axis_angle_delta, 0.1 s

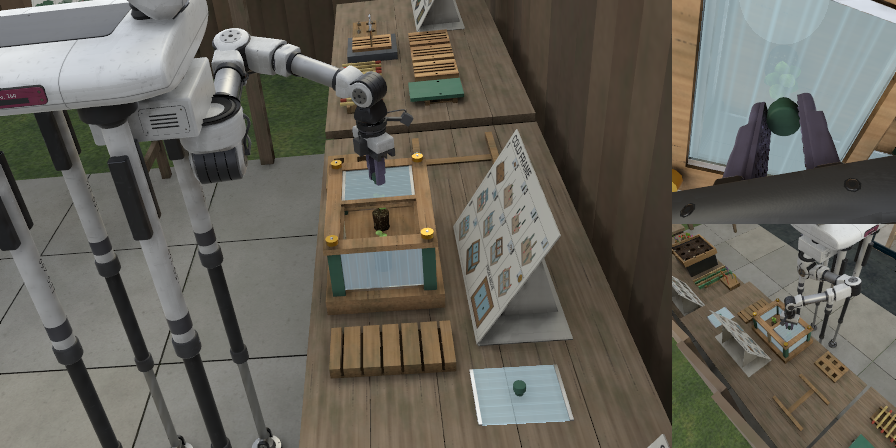R 554 180 186, 0 0 -100, 50 -86 0, 22. Base. Camera 592 -1275 1058, -9 82 -56, 99 2 -11

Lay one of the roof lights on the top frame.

position: 0.0 0.0 -0.2; rotation: 0.48 -0.74 0.48 0.1; gripper: 4.6
base: 0.0 0.0 0.0
